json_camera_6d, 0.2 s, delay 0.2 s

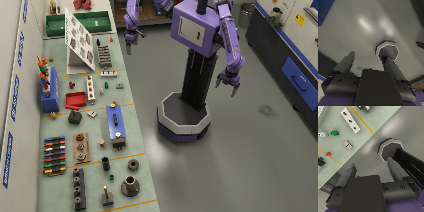R -171 -370 1759, -5 64 77, 32 -71 62, 94. L 374 -92 1551, -6 64 77, -76 -53 38, 94. Base. Camera 1351, 6 -64 -76
{"right": {"position": [-0.171, -0.370, 1.759], "rotation": [-0.945, -0.281, 0.168, 0.323, -0.715, 0.620], "gripper": 0.094}, "left": {"position": [0.374, -0.092, 1.551], "rotation": [-0.648, 0.558, -0.518, -0.759, -0.527, 0.382], "gripper": 0.094}, "base": [0.000, 0.000, 0.000]}

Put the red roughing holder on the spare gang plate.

{"right": {"position": [-0.173, -0.372, 1.761], "rotation": [-0.942, -0.288, 0.173, 0.331, -0.713, 0.619], "gripper": 0.094}, "left": {"position": [0.372, -0.092, 1.551], "rotation": [-0.648, 0.558, -0.517, -0.759, -0.526, 0.383], "gripper": 0.094}, "base": [0.002, 0.000, 0.029]}
